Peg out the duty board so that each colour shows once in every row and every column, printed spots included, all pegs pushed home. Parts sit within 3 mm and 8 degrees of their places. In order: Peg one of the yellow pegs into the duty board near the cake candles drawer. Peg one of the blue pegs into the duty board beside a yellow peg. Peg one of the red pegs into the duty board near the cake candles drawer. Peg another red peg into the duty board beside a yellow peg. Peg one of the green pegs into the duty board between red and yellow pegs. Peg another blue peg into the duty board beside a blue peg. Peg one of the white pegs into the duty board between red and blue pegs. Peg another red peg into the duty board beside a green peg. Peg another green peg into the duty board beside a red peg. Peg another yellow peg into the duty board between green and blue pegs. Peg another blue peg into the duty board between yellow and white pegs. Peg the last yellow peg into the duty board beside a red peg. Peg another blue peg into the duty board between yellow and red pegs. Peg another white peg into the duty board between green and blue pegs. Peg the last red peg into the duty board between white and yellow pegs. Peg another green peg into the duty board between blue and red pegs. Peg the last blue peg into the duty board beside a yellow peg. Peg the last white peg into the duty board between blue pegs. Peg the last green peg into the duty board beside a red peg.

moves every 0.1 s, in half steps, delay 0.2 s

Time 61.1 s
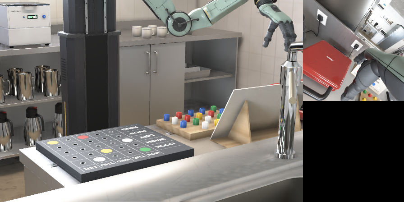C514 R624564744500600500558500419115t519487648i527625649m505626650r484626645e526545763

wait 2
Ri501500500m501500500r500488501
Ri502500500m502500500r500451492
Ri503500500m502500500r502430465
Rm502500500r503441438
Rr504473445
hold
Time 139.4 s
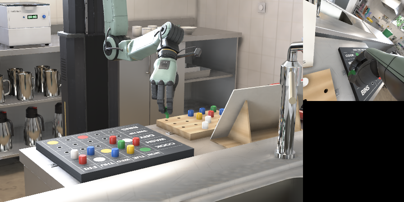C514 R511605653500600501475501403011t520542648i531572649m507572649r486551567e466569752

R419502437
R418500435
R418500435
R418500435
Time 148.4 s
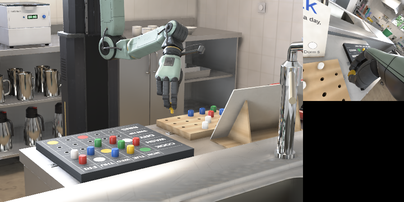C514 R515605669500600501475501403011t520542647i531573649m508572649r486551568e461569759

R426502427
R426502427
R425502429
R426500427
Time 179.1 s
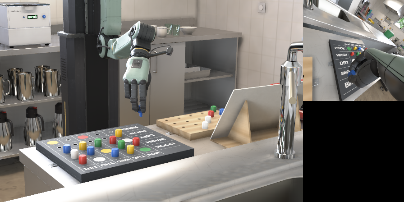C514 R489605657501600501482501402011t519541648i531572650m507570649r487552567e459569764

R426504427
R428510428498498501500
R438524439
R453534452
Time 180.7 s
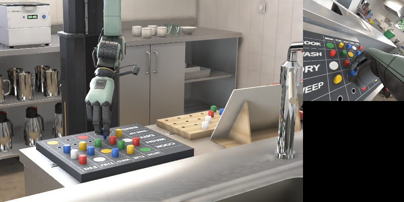C514 R465618634500600499483499401011t519541648i531572650m507570649r487552567e461569750

hold
R500502500
R500508500
R500516500
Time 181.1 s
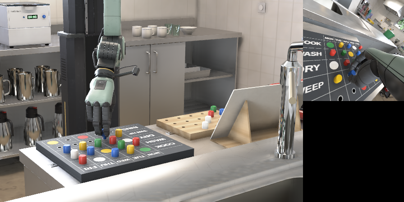C514 R465618634500600499483499401011t519541648i530572650m507570649r487552567e461569750

R500518500
R500514500t502515495i499490496m500493497
R501506502t501506498i500497499m500498499
R501504502t500501500i500501500m500501500
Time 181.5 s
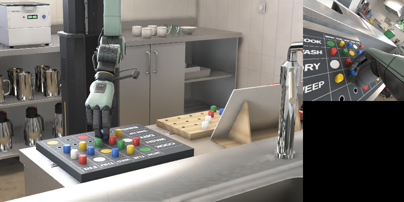C514 R465621634500600499483499401011t519540648i531571649m507570649r487552567e461569750

R500502500t500499500i499501500m500501500
Ri499501500m500501500
R500494500i500501500m500502500
R500486500t500498500i500503500m500504500
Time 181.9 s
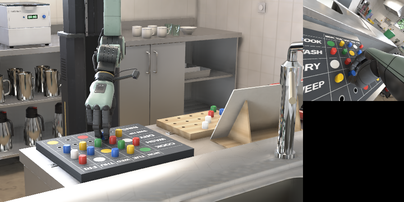C514 R465621634500600499483499401015t519538648i530573650m507572649r487552567e461569751

R500474500t500493500i500508500m500509500r500498504
R504464503t500492500i500508500m501509500r500497507
R525460510t501496500i500504500m501505500r500497509
R550462521r500499507
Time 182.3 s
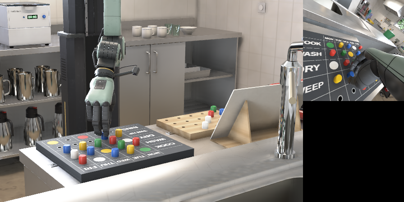C514 R465615634500600499483499401028t519532648i531580650m507580649r487550571e461569750

R574474531r500500505
R591486539r500500503
R599496542
R599500542
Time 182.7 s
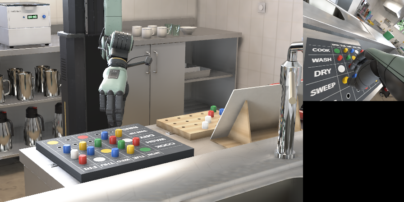C514 R481609640500600499483499401030t520532648i531581650m508581649r487549578e462569754

R599500542r500500501
R599500542
R598500540
R598500540504498498500
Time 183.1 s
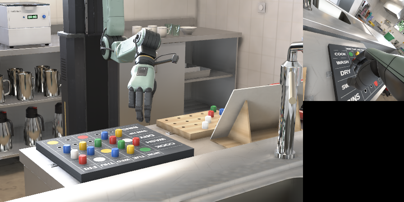C514 R503609650499600499483498401030t520532648i531581650m508581649r487549580e463569755

R599502542
R599502542
R599500542
R597502541
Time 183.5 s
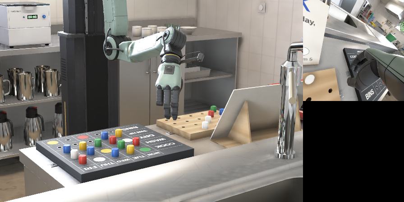C514 R525610659499600499484499401030t520532648i531581650m508581649r487549580e468569752

R589510538
R576518530
R551524520
R525524510
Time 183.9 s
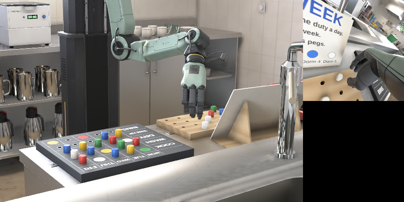C514 R545612667499600500484499401030t520532648i531581650m508581649r487549580e477567748

R509514505
hold
hold
hold
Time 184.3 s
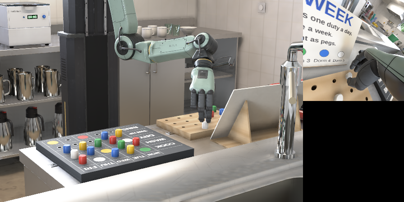C514 R548615669500600500484500401030t520532648i531581650m508581649r487549580e478567748

R499512498
R499526498i500499500
R498528501t500503500i500496500m500496500
R498522501
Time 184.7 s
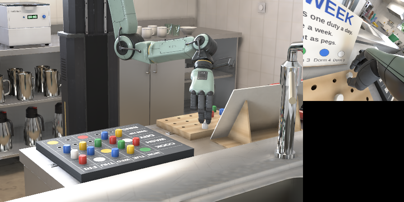C514 R548618668500600500484500401030t520532648i531580650m508581649r487549580e478567748

R500512500t500503500i500496500m500496500
Rt500503500i500496500m500496500
Ri500496500m500496500
Rt500503500i500496500m500496500
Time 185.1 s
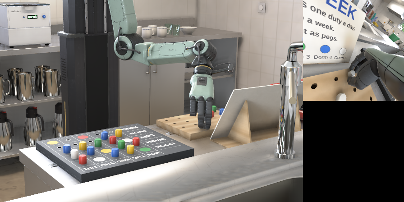C514 R548621668500600500484500401021t520535648i531575650m508576649r487549580e478567748

Ri500495500m500496500
Rt499503500i500495500m500496500
Rt500498500i500501500m500496500
Rt500501500i500499499m500501500
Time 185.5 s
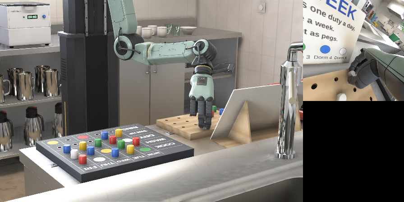C514 R548621668500600500484500401015t520536648i531571650m508572650r487549580e478567748

Rt501509498i499495499m500497499r500500498
Rt501517495i499491497m500495497r500500496
Rt501514497i499492498
R500498500t502515496i498492497m499493497r500500496
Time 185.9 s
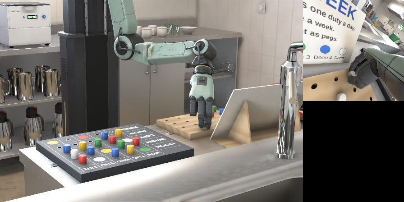C514 R548621668500600500484500401013t519538648i531570650m508571650r487549578e478567748

R500492500r500500497
R500482500t502515495i498491497r500500497
R500468500t502516495r500501497
R497456499r500501497
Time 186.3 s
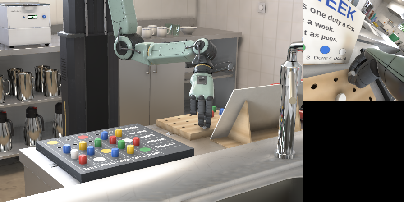C514 R548619668500600500484500401012t519538648i530570650m508570649r487549574e478567748

R481450492m500493497r500501497
R461450483t502516495i498490497r500501497
R437462470t503519494i498489496m500492496r500501497
R418478462t503520493i498488496m500491496r500501498
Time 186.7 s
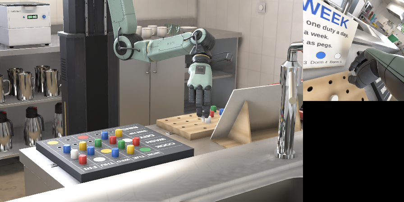C514 R544608667500600500484500401012t519539648i531570650m508570649r487550570e476567748

R408492460r500501499
R407496458
R409500457m499491496
R410500459
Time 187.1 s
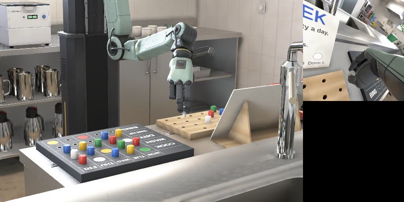C514 R524605658501600501484501401012t520539648i531570650m508570649r487551568e469568750

R410500459
R409500457
R407502458
R408500460
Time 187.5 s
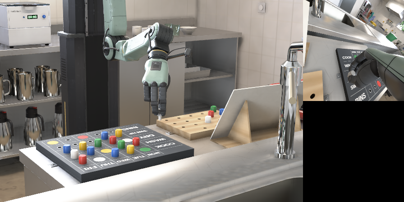C514 R504605648500600501484501401011t520539648i531570650m508570649r487551568e464569752

R410500459
R410500459
R410500459
R407500458
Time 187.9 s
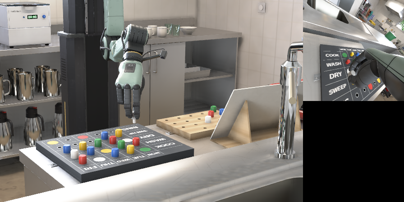C514 R483605639501600501484501401011t520539648i531570650m508570649r487551568e463569750

R409502457
R412510460
R425524467
R442534475
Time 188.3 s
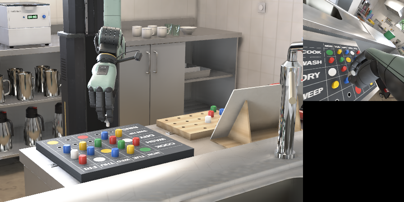C514 R463607630501600501484501401011t520539648i531570650m508570649r487551568e461568744

R468536484
R490530494i497487495
R500516500
hold
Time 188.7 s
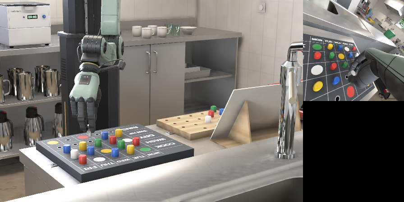C514 R454614626500600501484501401011t520539648i531570650m508570649r487551568e459568741

R501500502
hold
hold
R502502499497500499500
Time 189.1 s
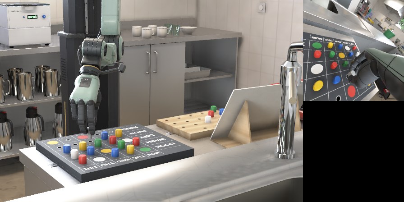C514 R454615626500600500484500401011t519539648i531570650m508570649r487551568e459568742

R499506498
R500512500497502499500
R500516500
R500512500
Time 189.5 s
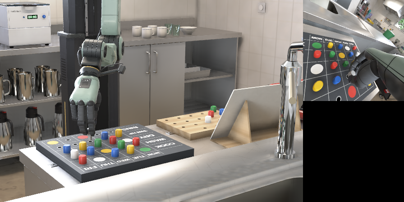C514 R454616626501600498483499401011t519539648i531570650m508570649r487551568e459568743

hold
R500500500
hold
R500502500
R500508500
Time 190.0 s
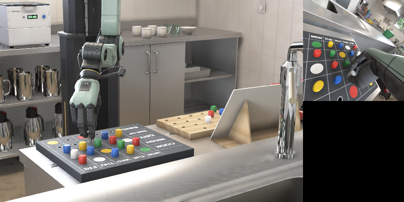C514 R454618626501600498483498401011t519539648i531570650m508570649r487551568e459568743

R500516500
R500518500
R500514500t503515495i498490496m500494497
R500504500t501505499i499497499m500498499
